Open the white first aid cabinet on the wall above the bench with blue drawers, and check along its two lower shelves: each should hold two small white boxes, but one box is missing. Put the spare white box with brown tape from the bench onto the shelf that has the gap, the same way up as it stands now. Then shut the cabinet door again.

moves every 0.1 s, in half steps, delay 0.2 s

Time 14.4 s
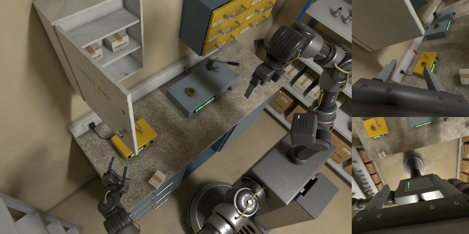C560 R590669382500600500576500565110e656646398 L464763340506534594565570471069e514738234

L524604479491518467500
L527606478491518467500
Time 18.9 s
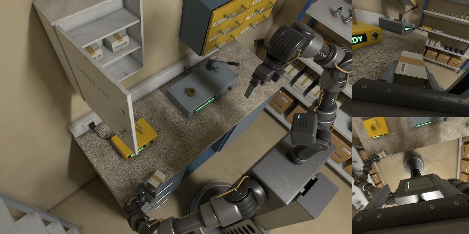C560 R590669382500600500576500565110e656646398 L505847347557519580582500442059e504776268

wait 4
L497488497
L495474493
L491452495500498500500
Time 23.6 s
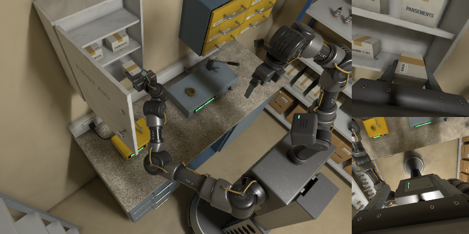C560 R590669382500600500576500565110e656646397 L465735452436520574576500565059e504758341

L458506555
L469510539
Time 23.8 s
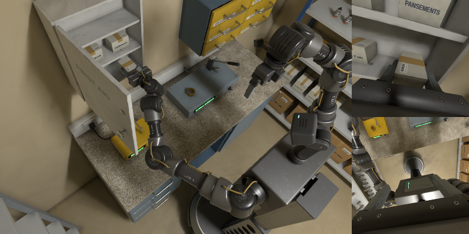C560 R590669382500600500576500565110e656646397 L459736458436520574576500565059e506754345

L480512524
L489512511
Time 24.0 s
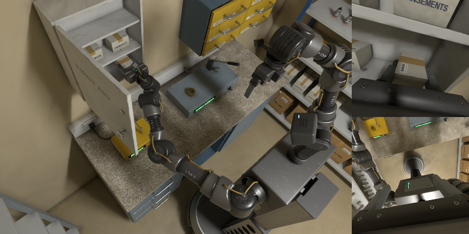C560 R590669382500600500576500565110e656646397 L455737464436520574576500565059e508750350

L497508503500500500511
L500506500
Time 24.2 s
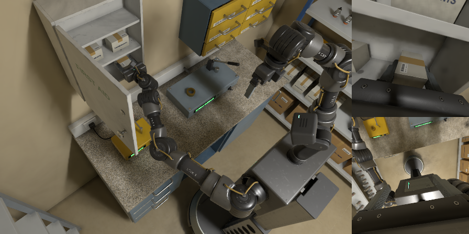C560 R590669383500600500576500565110e656646397 L453738466436520574576500565059e510748353

hold
hold
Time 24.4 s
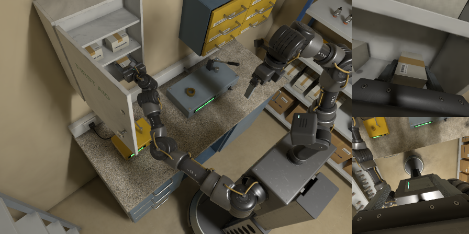C560 R590669382500600500576500565110e656646397 L453739466436520574576500565070e510748354

hold
hold
hold
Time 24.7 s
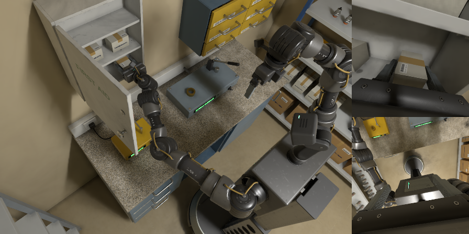C560 R590669382500600500576500565110e656646398 L453739466436520574576500565070e510748354

hold
hold
L501498497
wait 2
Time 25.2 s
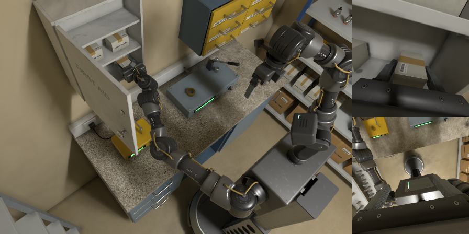C560 R590669382500600500576500565110e656646398 L453739466436520574576500565070e510748354

hold
L511500489
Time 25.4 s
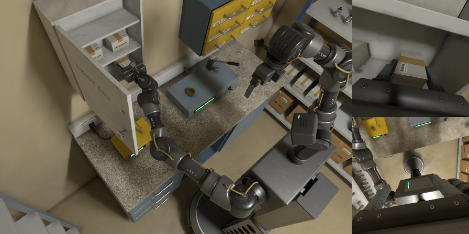C560 R590669382500600500576500565110e656646398 L453739466436520574576500565070e510748353

L522498475e487528475
L536496457
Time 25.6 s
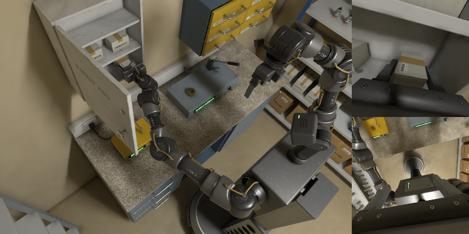C560 R590669382500600500576500565110e656646398 L453739466436520574576500565070e510748353

L546494444
L557494429
